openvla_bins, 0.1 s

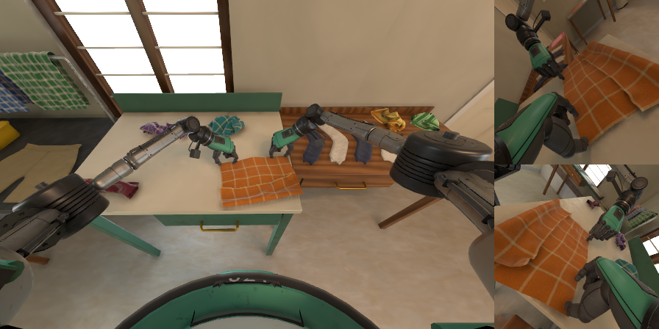R 137 -38 706, -1 55 83, -99 10 -7, 27, tips 15 18 124, 15 76 125, 6 43 74, -10 41 66, -21 40 59. L -83 -9 681, 0 60 80, -99 12 -10, 27, tips 15 -18 124, 15 -75 126, 6 -44 74, -10 -41 66, -21 -39 60. Base. Head 0 48. Camera 1392, 0 -64 -77

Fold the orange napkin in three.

128 129 128 128 128 128 71 128 128 128 128 128 128 128 128 128 128 128 128 128 128 128 128 128 129 128 128 128 71 128 128 128 128 128 128 128 128 128 128 128 128 128 128 128 128 128 128 128 128
